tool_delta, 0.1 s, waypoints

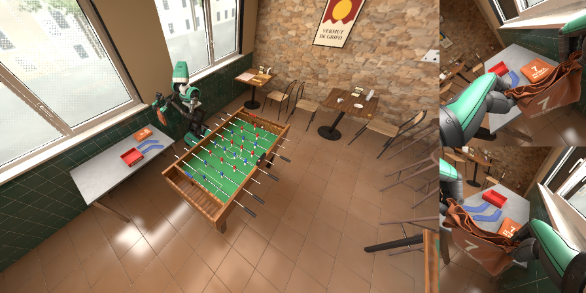R -965 1158 1783, 2 96 -27, -64 -19 -75, 0, tips 15 34 126, 25 49 125, 3 50 127, -13 47 121, -28 49 109. L -848 1156 1678, -27 96 3, 73 19 65, 0, tips 13 -45 123, 24 -55 127, 4 -44 124, -13 -47 122, -27 -49 109. Base. Camera 1436, -4 74 67, 100 6 0

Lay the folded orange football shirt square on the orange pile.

R477488507495499504500t503527490i495488495m503491495r500500500l500501500 L520512516502501505500t508463478i494530485m501508495 B500500500
